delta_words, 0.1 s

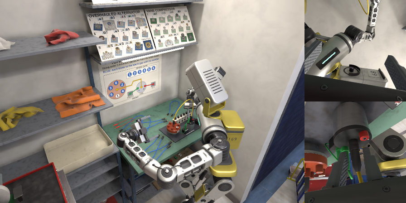R 318 936 1294, -1 77 -63, 100 -1 -3, 27. L -5 699 875, 72 13 68, -39 -74 55, 110. Base. Camera 1043, 0 52 86, 100 1 0

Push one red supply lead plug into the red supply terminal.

R up 5 away 3 L right 0 B500500500
